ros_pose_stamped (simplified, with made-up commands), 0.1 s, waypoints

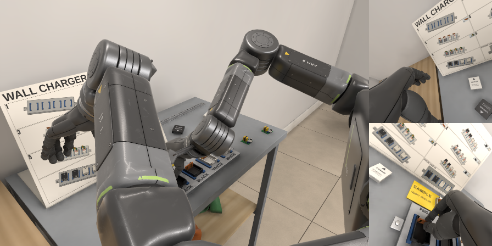R 500 13 38, 10 -8 -99, 90 -42 13, 0, tips 15 39 125, 17 52 126, 6 44 67, -10 41 59, -22 41 54. L 567 240 208, 0 0 -100, -100 0 0, 96, tips 15 12 123, 21 -106 124, 4 -106 125, -13 -107 122, -28 -104 102. Base. Camera 232 551 525, 36 -80 -48, -91 -42 3
right_pose: {position: {x: 0.4998, y: 0.0129, z: 0.0385}, orientation: {x: 0.844, y: 0.533, z: 0.022, w: 0.062}}
right_gripper: {position: 0.0000}
right_thumb: {thumb_x: 0.0146, thumb_y: 0.0392, thumb_z: 0.1247}
right_index: {index_x: 0.0165, index_y: 0.0517, index_z: 0.1257}
right_middle: {middle_x: 0.0061, middle_y: 0.0436, middle_z: 0.0665}
right_ring: {ring_x: -0.0096, ring_y: 0.0414, ring_z: 0.0592}
right_little: {little_x: -0.0218, little_y: 0.0410, little_z: 0.0537}
left_pose: {position: {x: 0.5674, y: 0.2397, z: 0.2082}, orientation: {x: 0.707, y: -0.707, z: -0.001, w: 0.001}}
left_gripper: {position: 0.0960}
left_thumb: {thumb_x: 0.0151, thumb_y: 0.0120, thumb_z: 0.1231}
left_index: {index_x: 0.0211, index_y: -0.1057, index_z: 0.1242}
left_middle: {middle_x: 0.0040, middle_y: -0.1062, middle_z: 0.1253}
left_ring: {ring_x: -0.0125, ring_y: -0.1069, ring_z: 0.1215}
left_little: {little_x: -0.0281, little_y: -0.1044, little_z: 0.1022}
base: {forward: 0.0000, left: 0.0000, turn_left: 0.000}

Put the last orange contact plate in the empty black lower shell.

right_pose: {position: {x: 0.4996, y: 0.0109, z: 0.0364}, orientation: {x: 0.845, y: 0.532, z: 0.043, w: 0.045}}
right_thumb: {thumb_x: 0.0162, thumb_y: 0.0461, thumb_z: 0.1227}
right_index: {index_x: 0.0174, index_y: 0.0455, index_z: 0.1238}
right_middle: {middle_x: 0.0061, middle_y: 0.0436, middle_z: 0.0670}
right_ring: {ring_x: -0.0100, ring_y: 0.0410, ring_z: 0.0600}
right_little: {little_x: -0.0212, little_y: 0.0396, little_z: 0.0550}
left_pose: {position: {x: 0.5676, y: 0.2400, z: 0.2080}, orientation: {x: 0.707, y: -0.707, z: -0.001, w: 0.001}}
base: {forward: 0.0002, left: 0.0000, turn_left: 0.000}
